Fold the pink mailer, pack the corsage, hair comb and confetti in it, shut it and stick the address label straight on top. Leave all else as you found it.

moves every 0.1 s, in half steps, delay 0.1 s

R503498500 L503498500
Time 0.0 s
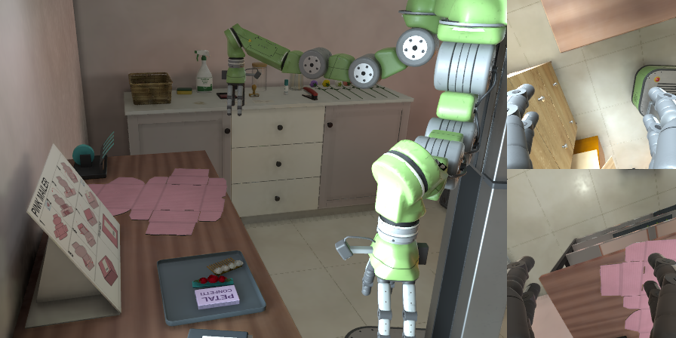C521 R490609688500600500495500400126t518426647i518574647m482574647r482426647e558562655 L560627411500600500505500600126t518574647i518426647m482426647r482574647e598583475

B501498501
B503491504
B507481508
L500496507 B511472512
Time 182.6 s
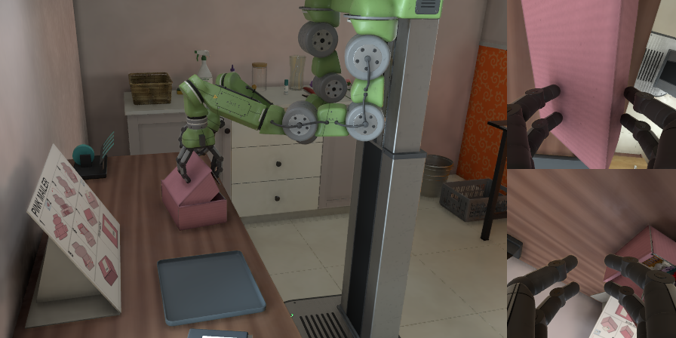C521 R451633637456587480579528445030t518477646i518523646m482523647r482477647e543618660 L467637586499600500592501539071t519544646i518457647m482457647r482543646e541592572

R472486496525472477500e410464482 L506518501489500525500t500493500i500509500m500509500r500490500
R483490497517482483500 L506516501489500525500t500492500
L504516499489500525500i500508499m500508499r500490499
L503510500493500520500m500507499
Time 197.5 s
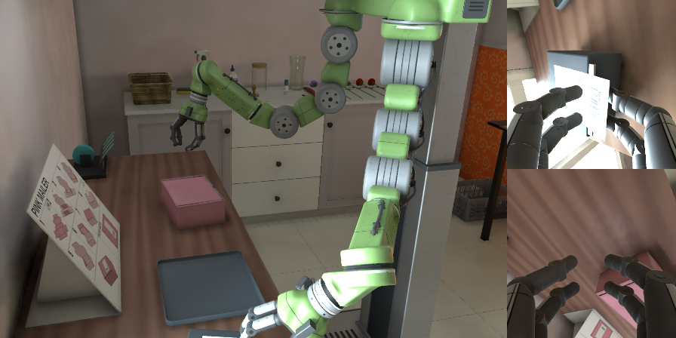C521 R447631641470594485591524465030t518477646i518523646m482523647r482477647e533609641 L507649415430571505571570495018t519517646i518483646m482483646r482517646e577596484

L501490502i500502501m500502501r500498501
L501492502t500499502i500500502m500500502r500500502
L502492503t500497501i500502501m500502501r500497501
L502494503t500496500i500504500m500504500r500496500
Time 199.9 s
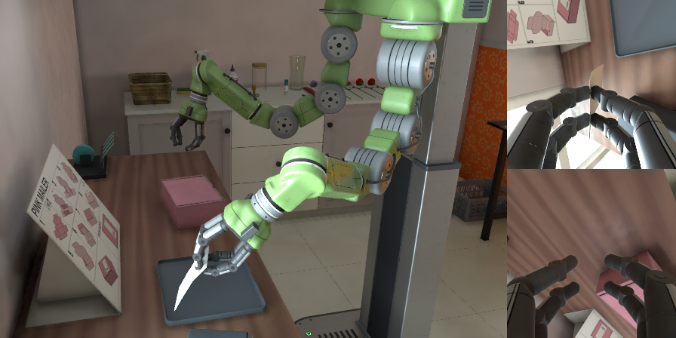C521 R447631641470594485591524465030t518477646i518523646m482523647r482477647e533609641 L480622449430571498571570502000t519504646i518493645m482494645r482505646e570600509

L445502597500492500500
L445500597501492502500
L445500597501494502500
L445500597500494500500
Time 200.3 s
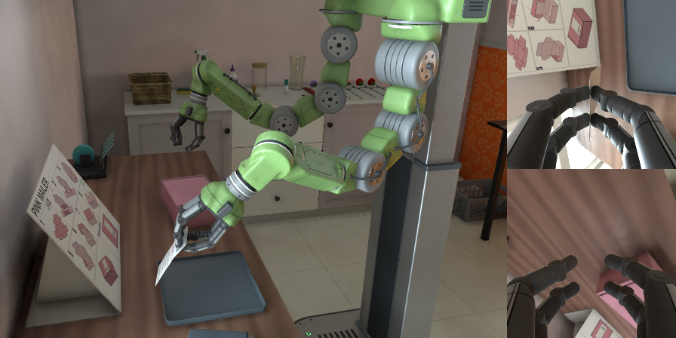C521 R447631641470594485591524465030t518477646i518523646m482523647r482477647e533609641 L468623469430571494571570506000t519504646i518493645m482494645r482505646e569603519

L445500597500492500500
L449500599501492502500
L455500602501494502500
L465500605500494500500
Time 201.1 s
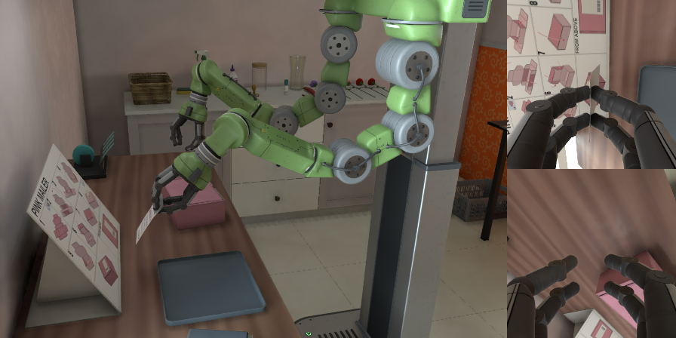C521 R447631642470594485591524465030t518477646i518523646m482523647r482477647e533609641 L450624513431571487570570513000t519504646i518493645m482494645r482505646e565604535

L493500612503494500500
L494500611502494499500
L497500611500492500500
L501502610500492500500
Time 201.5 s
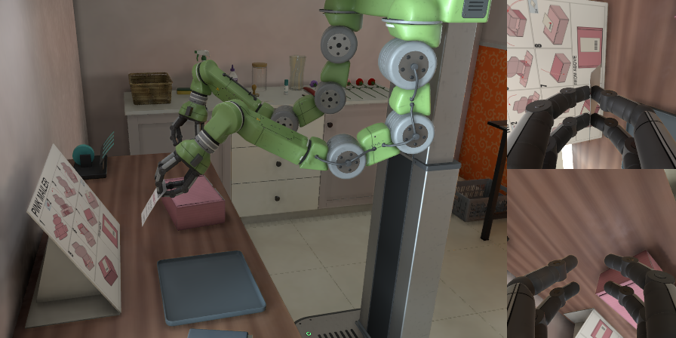C521 R447631642470594485591524465030t518477646i518523646m482523647r482477647e533609641 L448624533432572484570570517000t519504646i518493645m482494645r482505646e564603541

L507500611500494500500
L516500610500494500500
L520500609502492499500
L523500610502492499500
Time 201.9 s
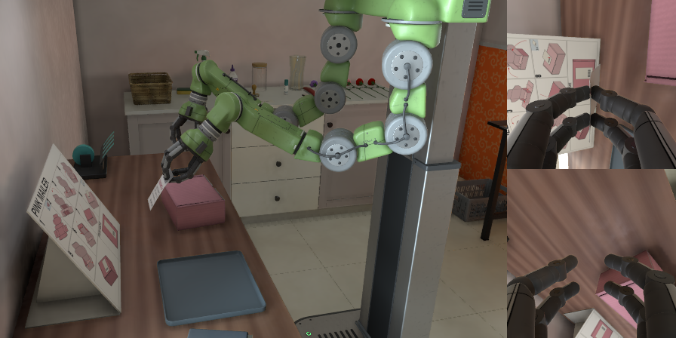C521 R447631642470594485591524465030t518477646i518523646m482523647r482477647e533609641 L450625560433572479568570521000t519504646i518493645m482494645r482505646e562601552

L525500608500494500500
L526502607500494500500
L524500604502494499500
L521498586502494499500
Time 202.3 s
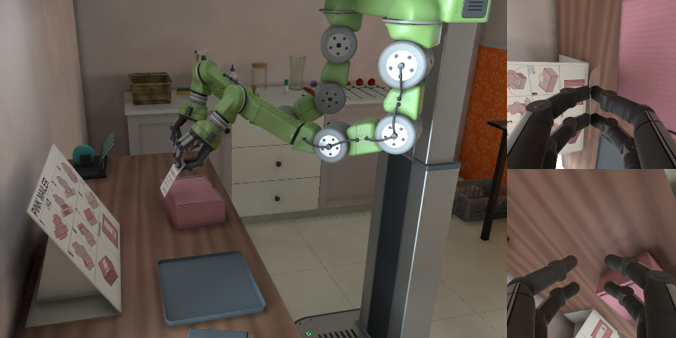C521 R447631642470594485591524465030t518477646i518523646m482523647r482477647e533609641 L455625583435572476567570524000t519504646i518493645m482494645r482505646e560598562

L517500567
L510500535
hold
L503498498
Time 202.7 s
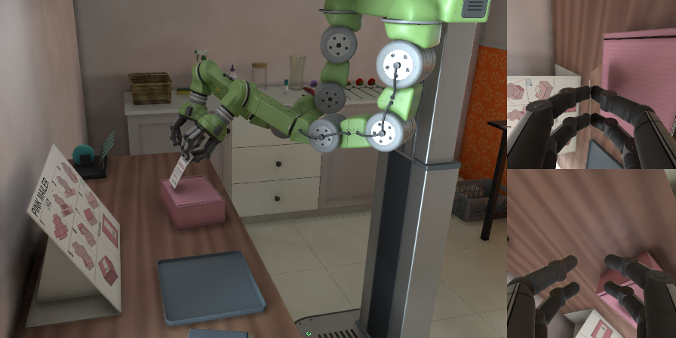C521 R447631642470594485591524465030t518477646i518523646m482523647r482477647e533609641 L457625595436572474567569526000t519504646i518493645m482494645r482505646e559596567

hold
hold
hold
L503498498
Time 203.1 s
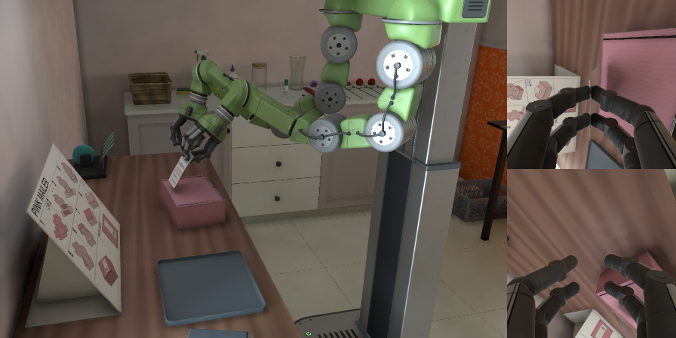C521 R447631642470594485591524465030t518477646i518523646m482523647r482477647e533609641 L457625595436572475567569526000t519504646i518493645m482494645r482505646e559596567

hold
hold
Lt500486492i500520490
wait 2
L505510496
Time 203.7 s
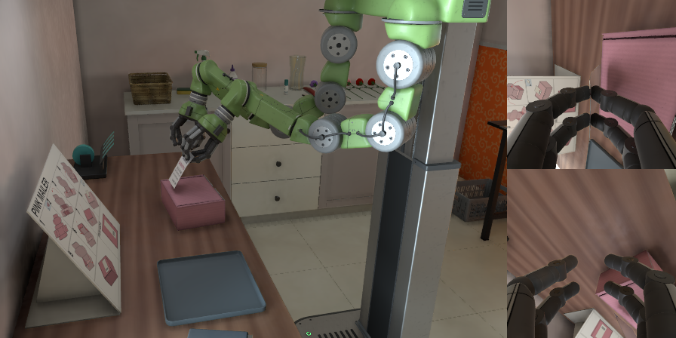C521 R447631642470594485591524465030t518477646i518523646m482523647r482477647e533609641 L457625595436572475567569526000t519504646i518493646m482494645r482505646e559596567

L509522496498498501500
L515534497
L521540502
L528540504499500498500
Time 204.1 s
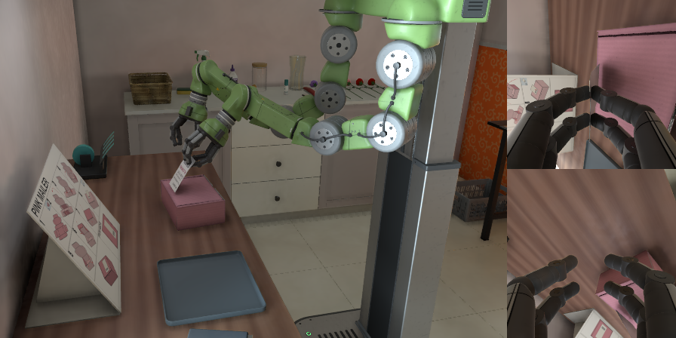C521 R447631642470594485591524465030t518477646i518523646m482523647r482477647e533609641 L459629594436572474567570526000t519504646i518493646m482494645r482505646e561598566

L530538508501500494500
L527540510503500490500
L522542506505500486500
L514536502507500485500
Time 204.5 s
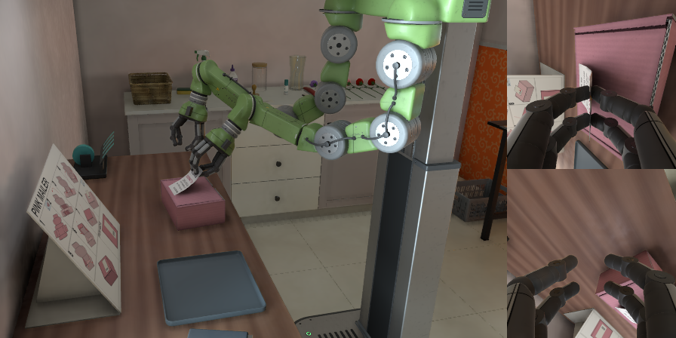C521 R447631642470594485591524465030t518477646i518523646m482523647r482477647e533609641 L465639596439575474570566527000t519504646i518493646m482494645r482505646e564601566

L507526500508500484500t500489495i500515493m500515493r500484492
L502512499510500480500t500496498i500505498m500505498r500494498
L495502496511500475500t500501500i500499500m500499500r500501500
L491496494512500472500t500501500m500499500r500501500
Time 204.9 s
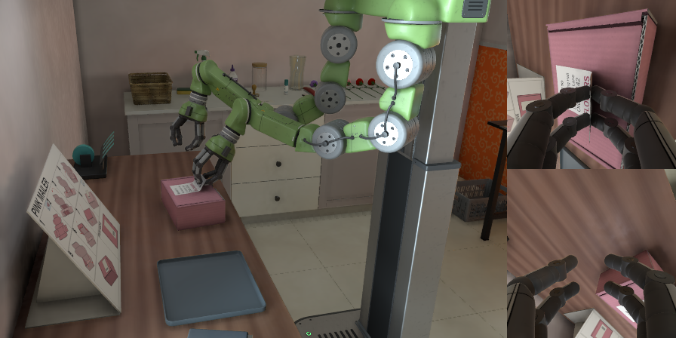C521 R447631642470594485591524465030t518477646i518523646m482523647r482477647e533609641 L466645597448583478577556530000t519505646i518493646m482493646r482505646e561600566

L488496494513500471500t500502500i500498500m500498500r500502500
L487496492513500471500t500502500i500498500m500498500r500502500
L487498492513500471500t500507500i500494500m500494500r500507500
L487500492514498468500t500515500i500488500m500488500r500515500
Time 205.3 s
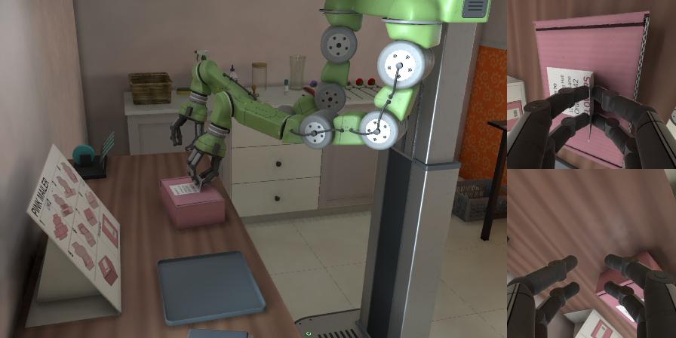C521 R447631642470594485591524465030t518477646i518523646m482523647r482477647e533609641 L463644596469594487588534535000t519507646i518491646m482491646r482507646e549590566

L487504492514498468500t500524500i500483501m500483501r500523500
L487504492512500469500t500529500i500481501m500480501r500529500
L490506493513500471500t500531498i500480501m500480501r500532498
L490504493512500472500t500531496i500480500m500480500r500532496
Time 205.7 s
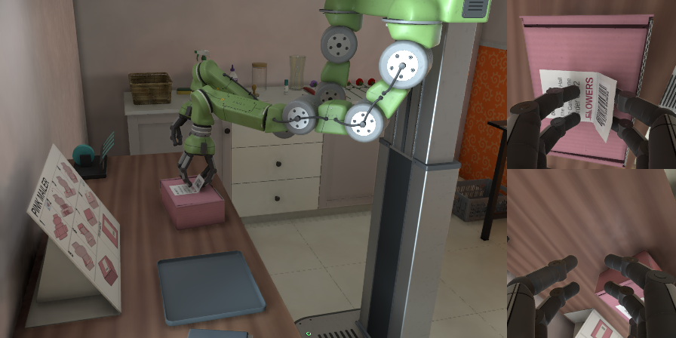C521 R447631642470594485591524465030t518477646i518523646m482523647r482477647e533609641 L461646595492600496592509537043t519533646i518473647m482473647r482531646e535579566

L492504493511500475500t500529495i500480500m500480500r500532495
L498502497511498477500t499526495i500480499m500480499r500530494
L507502500509498481500t499523497i500478500m500480500r500528495
L516510501t500511500i500478500m500480500
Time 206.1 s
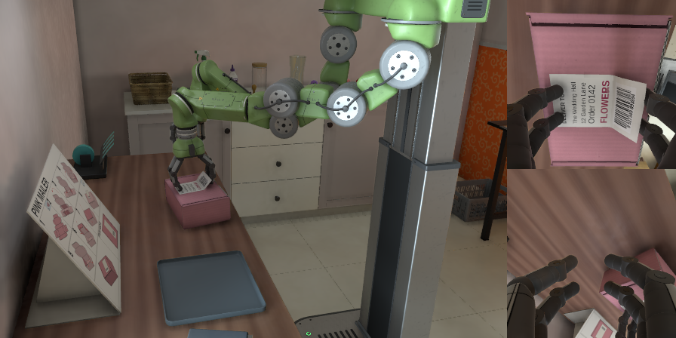C521 R447631642470594485591524465030t518477646i518523646m482523647r482477647e533609641 L459646594509600504592490538096t518568641i518456646m482453647r482562642e524569566

L518512501t500491505i500477499r500509499
L520514500499500498500t500483506i500482498m500497499r500487505
L517514500t500485505i500485498m500503500r500481507
L514510499i500497499m500503500r500486505
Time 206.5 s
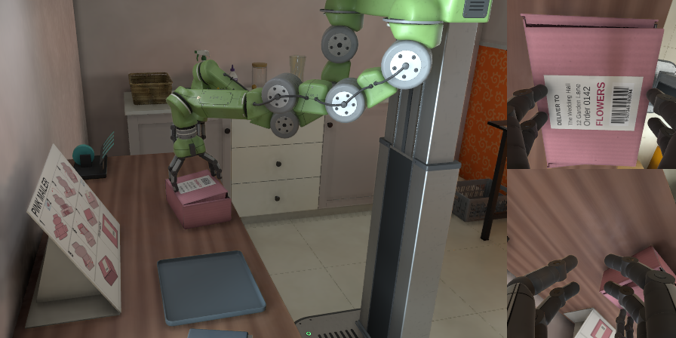C521 R447631642470594485591524465030t518477646i518523646m482523647r482477647e533609641 L461646596510599504592489538113t518564645i518435646m482435646r482571642e527570566

L514508499i500506502m500506502r500490504
L516506498t500489502i500518503m500517503r500484503
L516506498500500500500t500483502i500528504m500527504r500475503
L513500498500500503500t500480501i500534503m500533503r500470501
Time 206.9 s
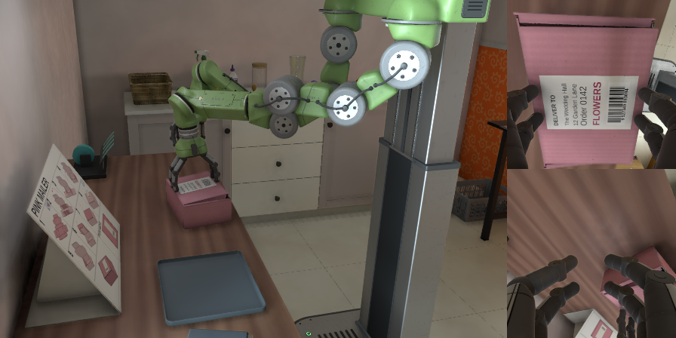C521 R447631642470594485591524465030t518477646i518523646m482523647r482477647e533609641 L462646596510599504592489538112t518561646i518433645m482434645r482561646e527570566

L510496497498500504500
L502482496496500505500
L496472495495500511500
L495472496495500514500
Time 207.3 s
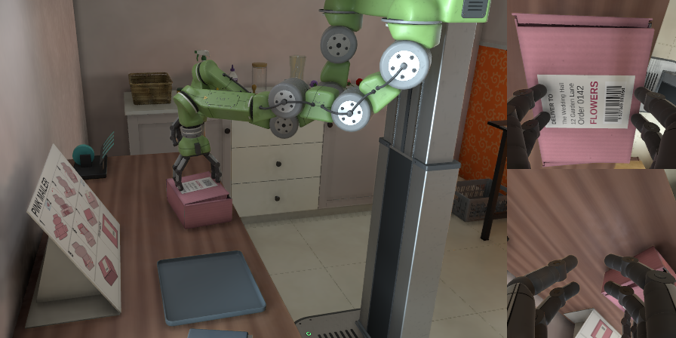C521 R447631642470594485591524465030t518477646i518523646m482523647r482477647e533609641 L463644596507600502592493538101t518557647i518440647m482441647r482559647e531572566

L496482495495502514500
hold
L500496497
hold
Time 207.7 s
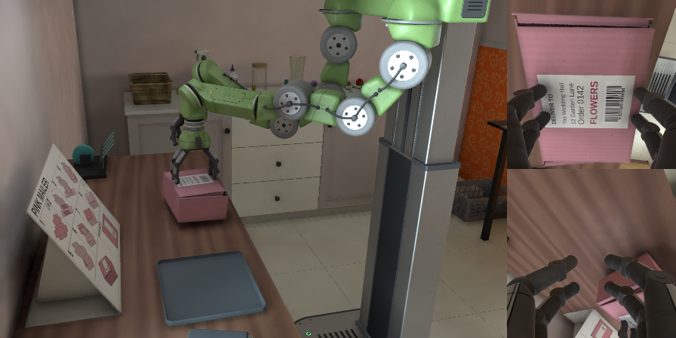C521 R447631642470594485591524465030t518477646i518523646m482523647r482477647e533609641 L461641595498600499593502538101t518557647i518440647m482441647r482559647e534573566

hold
L500500497
L498504497e491506501
L494510495
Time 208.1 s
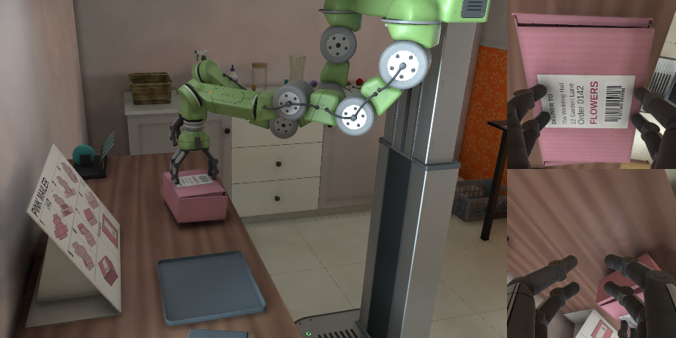C521 R447631642470594485591524465030t518477646i518523646m482523647r482477647e533609641 L461641595499600499593501538101t518557647i518440647m482441647r482559647e534573566

L492514493
L492516493
L494516495
L495514496
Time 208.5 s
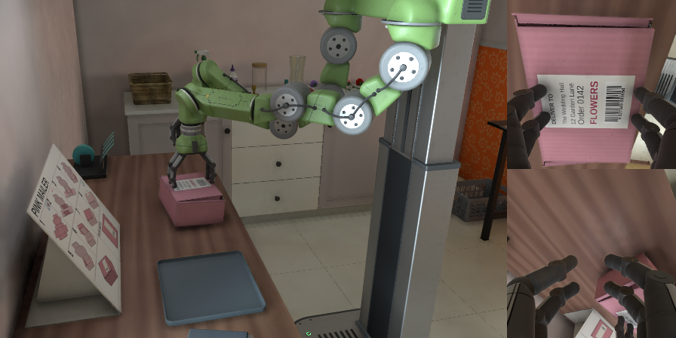C521 R447631642470594485591524465030t518477646i518523646m482523647r482477647e533610641 L459644594499600499593501538101t518557647i518440647m482441647r482559647e532574566

L496512495
L498514497
L500514497
hold
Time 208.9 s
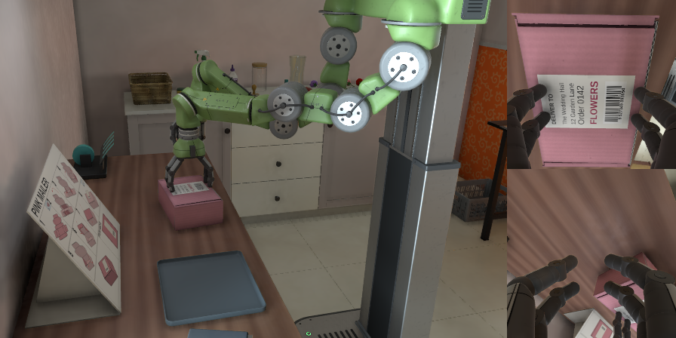C521 R447631642470594485591524465030t518477646i518523646m482523647r482477647e533610641 L457647593499600499593501538101t518557647i518440647m482441647r482559647e530575566

hold
L504504499500500500500
L503500498i500526501
Lt500489500i500519501m500519501r500481501
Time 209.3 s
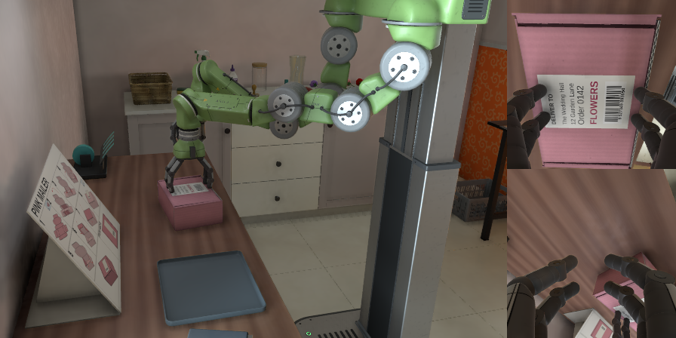C521 R447631642470594485591524465030t518477646i518523646m482523647r482477647e533610641 L457648593498600499593502538101t518557647i518440647m482441647r482559647e530575566

Lt500499500i500506501m500506501r500495501
Lt500506500i500497500m500496500r500504500
Lt500507499i500495499m500495499r500506499
Lt500508499m500494499r500506499
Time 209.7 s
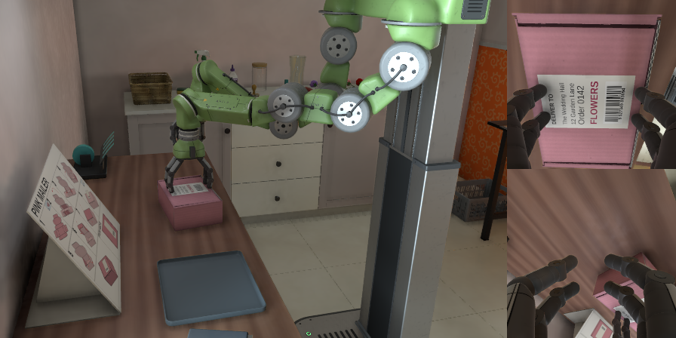C521 R447631642470594485591524465030t518477646i518523646m482523647r482477647e533610641 L457648593498600499593502538105t518560647i518439647m482439647r482561647e530575566

Lt500507499i500495499m500495499r500505499
Lt501505499r500502500
Lt501504499i500499500m500499500
Li500501500m500501500r500499500
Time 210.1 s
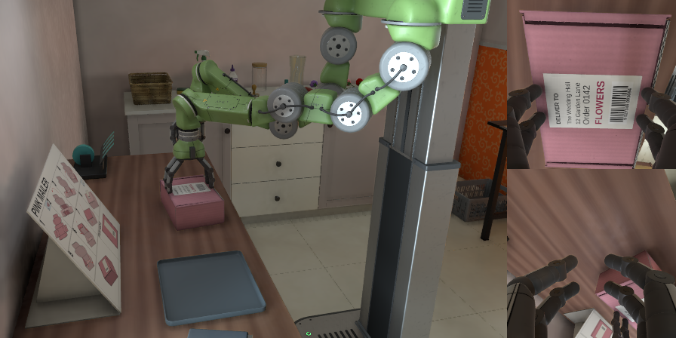C521 R447631642470594485591524465030t518477646i518523646m482523647r482477647e533610641 L457648593498600499593502538115t519565646i518435646m482435646r482565646e530575566

Lt500502499
L504492499
L504486499t500501500
L502478499t500498500
L502472499t500497501
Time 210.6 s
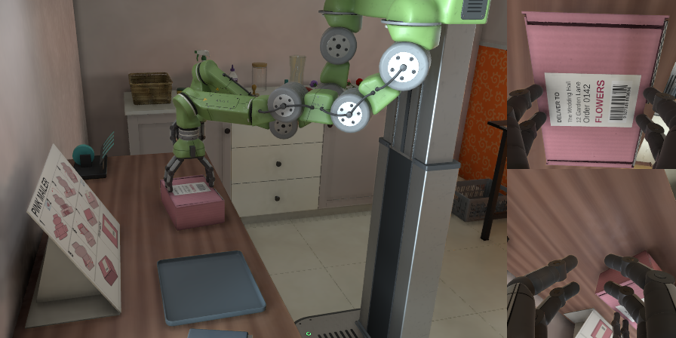C521 R447631642470594485591524465030t518477646i518523646m482523647r482477647e533610641 L457647593498600499593502538115t519567646i518436646m482436646r482564646e530575566

L503470498
L504476499
L503484498
hold
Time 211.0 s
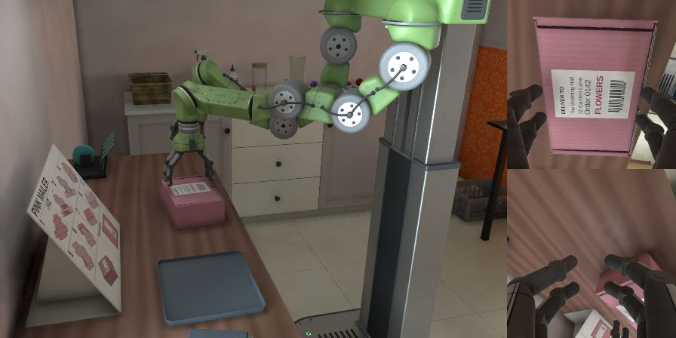C521 R447631642470594485591524465030t518477646i518523646m482523647r482477647e533610641 L457641593498600499593502538113t519564646i518436646m482436646r482564646e531572566

hold
hold
L506498498t500495500i500506500m500506500r500494500
L509500499t500489500i500512500m500512500r500488500e504510499
L513500498t500489500i500513500m500513500r500487500e506518498
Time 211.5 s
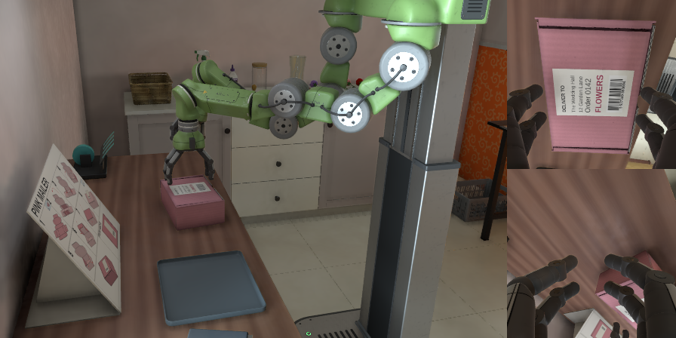C521 R447631642470594485591524465030t518477646i518523646m482523647r482477647e533610641 L457641593498600499593502538107t519562647i518438646m482439646r482562646e531573566

L518502497t500491500i500513500m500512500r500487500e509520499
L516502498t500495500i500513500m500512500r500487500e509514499
L515504497t500496500i500513500m500513500r500487500e508510497
L515502497t500495500i500513500m500512500r500487500e508508497
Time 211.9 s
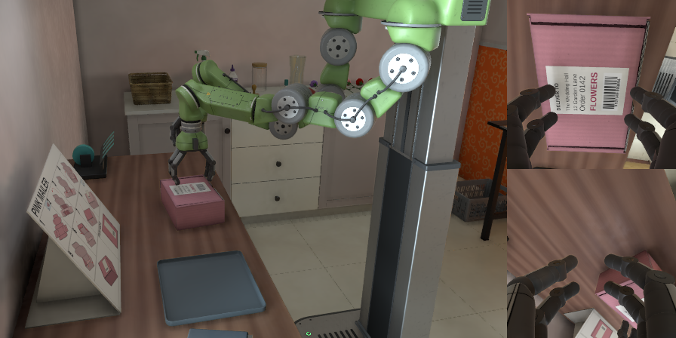C521 R447631642470594485591524465030t518477646i518523646m482523647r482477647e533610641 L460642593498600499593502538081t519551647i518454646m482454646r482546646e534576565

L515502497500498500500t500492500i500512500m500512500r500488500e508506497
L515502497t500491500i500511500m500512500r500488500e506506498
L510500497t500490500i500505500m500505500r500495500e503504498
Lt500489500i500505500m500505500r500495500e500502500
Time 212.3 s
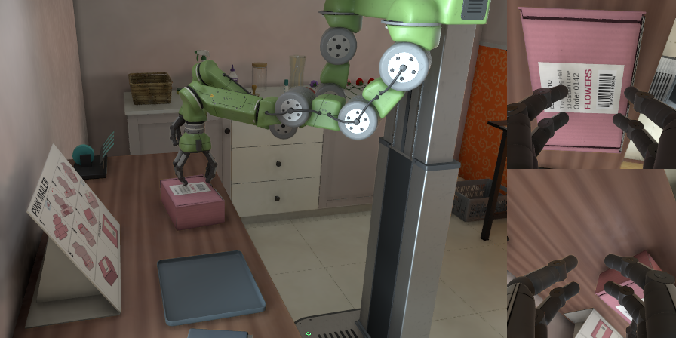C521 R447631642470594485591524465030t518477646i518523646m482523647r482477647e533610641 L462642593498600499592502538061t519544647i518467646m482466646r482533646e535578565

L504498499t500488500m500503500
Lt500498499i500505499m500506499r500495499
Lt500494498i500513497m500514497r500487497
Lt500497500i500500501m500501500r500500501
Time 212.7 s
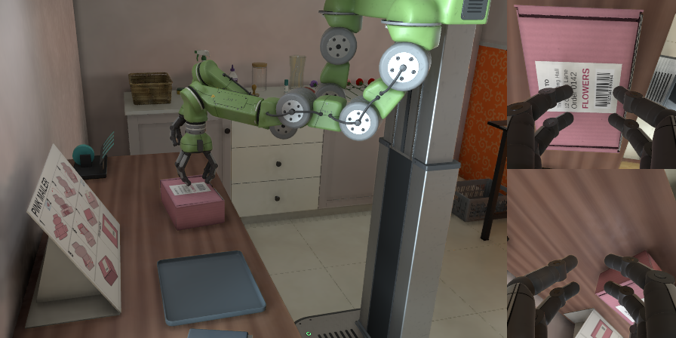C521 R447631642470594485591524465030t518477646i518523646m482523647r482477647e533610641 L463642593498600499592502538044t519532646i518472646m482472646r482528646e536578565

Lt500493499i500505499m500505499r500495499
Lt500499502i500494502m500493502r500506502
L503506498t500500501
L503512498r500505501
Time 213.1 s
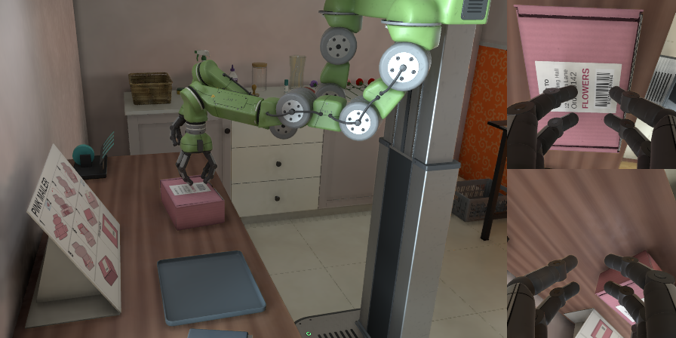C521 R447631642470594485591524465030t518477646i518523646m482523647r482477647e533610641 L463642593498600499592502538036t519528646i518475646m482475646r482525646e536578565

L503516498
L502516499
L502522499
L503524498
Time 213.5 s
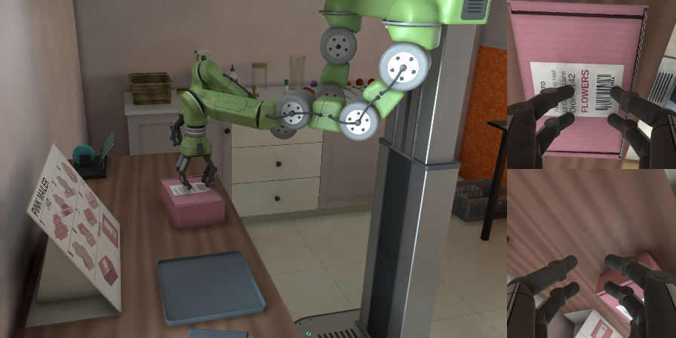C521 R447631642470594485591524465030t518477646i518523646m482523647r482477647e533610641 L463646593498600499592502538040t519528647i518472647m482472647r482528647e536580565

L503516498
L506506498
L504496499i500498500
L500488497
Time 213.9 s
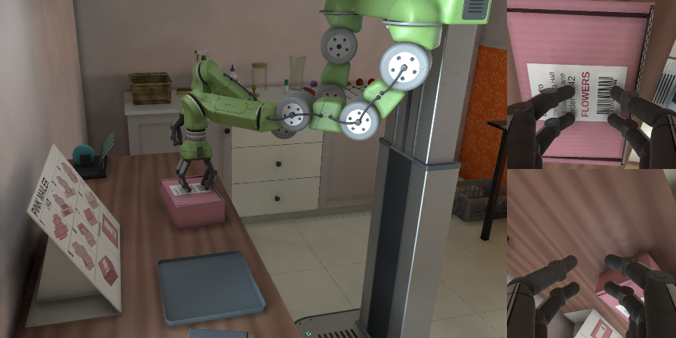C521 R447631642470594485591524465030t518477646i518523646m482523647r482477647e533610641 L463648593497600499592503538040t519528647i518472647m482472647r482528647e536580565

L486486491i500499500
L475492486
L480508490
L494520495
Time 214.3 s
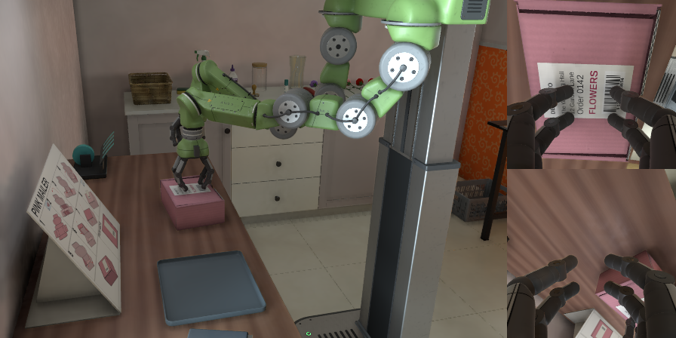C521 R447631642470594485591524465030t518477646i518523646m482523647r482477647e533610641 L459646591498600499592502538041t519528647i518471646m482471647r482528647e532578565

hold
L506506498
L506498498
L502488496
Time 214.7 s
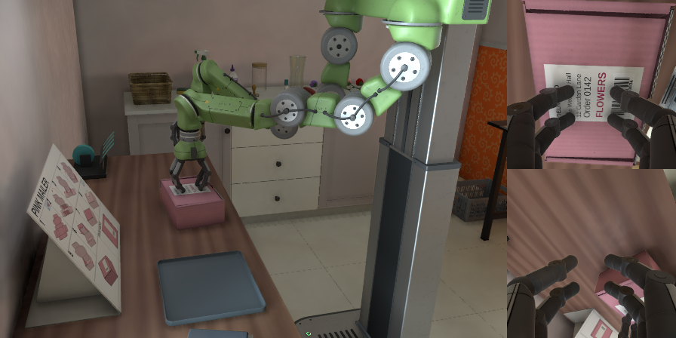C521 R447631642470594485591524465030t518477646i518523646m482523647r482477647e533610641 L458647591498600499592503538041t519528647i518472646m482472646r482528647e532578565

Re497498500 L486486491e483494497
L473490487
L482508489
L494518495
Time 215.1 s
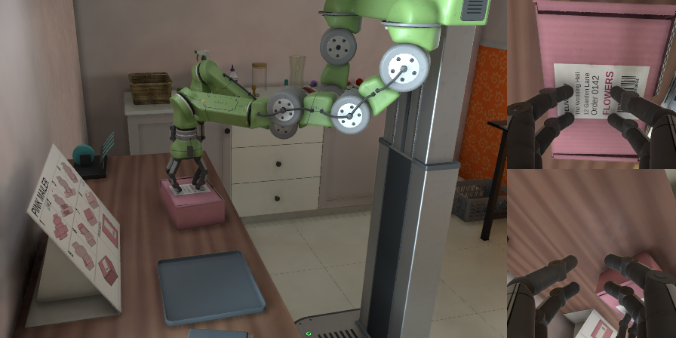C521 R447631642470594485591524465030t518477646i518523646m482523647r482477647e533610641 L454646589498600499592502539041t519528647i518471647m482471647r482528647e528576564

L503516498
L507508500
Re497498500 L507498500e500506500
L504490502e500498500
